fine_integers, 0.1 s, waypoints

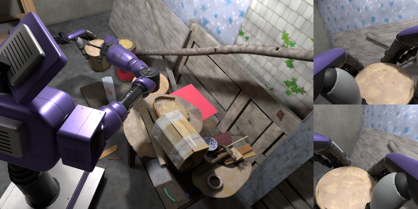R 1068 8 557, 23 41 -88, 97 -7 22, 146, tips 17 -7 218, 34 176 220, 7 154 219, -22 167 213, -48 169 186. L 1073 116 556, 23 -46 -86, -96 4 -27, 142, tips 19 5 219, 35 -172 219, 5 -155 219, -22 -159 213, -48 -162 189. Camera -388 -710 1925, 61 10 -78, 26 -96 8
106834,842,55737,-20865,-20419,-6990,14581,1728,-705,21847,3399,17640,22005,716,15352,21925,-2175,16717,21271,-4840,16853,18615,107334,11634,55588,19346,-21510,7715,14188,1925,463,21916,3476,-17228,21935,531,-15462,21865,-2173,-15886,21272,-4827,-16187,18897

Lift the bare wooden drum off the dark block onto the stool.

105391,-6616,64904,-20435,-20427,-6510,13081,2599,1270,22276,3564,16701,22267,713,15338,21922,-2173,16734,21270,-4831,16820,18670,105618,2491,65314,19287,-21500,7563,12701,2603,-1874,22303,3586,-15592,22224,715,-14766,21821,-2175,-15869,21272,-4830,-16184,18899
